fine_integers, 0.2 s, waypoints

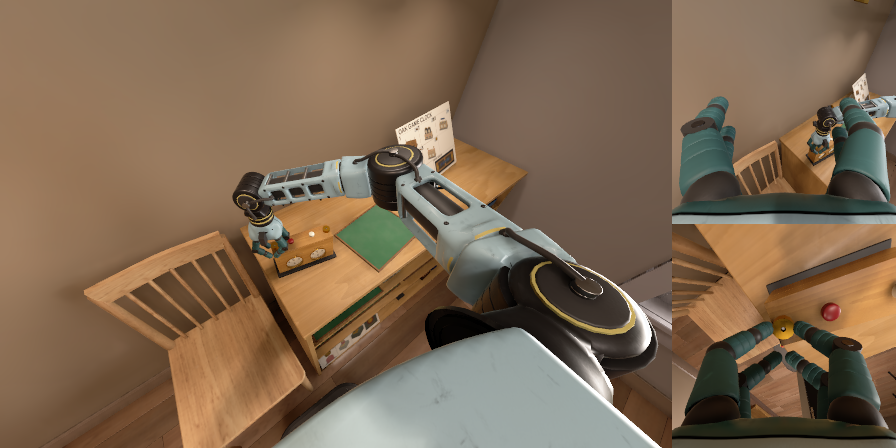R 537 -100 129, 0 -1 -100, -47 -88 1, 19, tips 18 -18 131, 19 17 131, -19 9 129, -19 -10 128. L 435 198 561, 79 -60 -14, -61 -79 -1, 112, tips 19 66 131, 19 -66 131, -19 -66 131, -19 66 131. Base. Head -33 48. Camera 119 -42 673, 55 -37 -75, -55 -83 0
53651,-9995,12940,30428,-7545,31,1881,1843,-1807,13088,1857,1694,13135,-1857,896,12869,-1857,-985,12835,43541,19771,56125,19882,-6825,17282,11170,1858,6612,13103,1857,-6615,13100,-1857,-6615,13100,-1857,6615,13100,0,0,0,-5836,8450

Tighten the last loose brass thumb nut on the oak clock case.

54861,-9050,12944,24856,-19165,33,381,1845,-1159,12915,1857,654,12779,-1857,747,12808,-1857,-721,12766,43513,19742,56145,19881,-6827,17294,11170,1858,6612,13103,1857,-6616,13100,-1857,-6616,13100,-1857,6616,13100,16,22,-2,-5797,8407
